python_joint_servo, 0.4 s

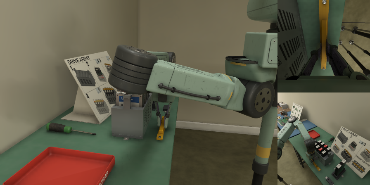R joints -39 104 81 140 74 84 -12, 477 -170 28, -1 0 -100, -100 0 1, 13. Torso joints 607. Base. Camera 406 682 385, 19 -95 -27, -98 -20 1
arm.servo_j([-0.675, 1.821, 1.421, 2.447, 1.293, 1.467, -0.206])
arm.gripper.move(0.013)
torso.move(0.607)
base.move(0.000, 0.000, 0.000)

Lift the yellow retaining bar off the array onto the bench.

arm.servo_j([-0.675, 1.817, 1.431, 2.450, 1.303, 1.462, -0.208])
arm.gripper.move(0.040)
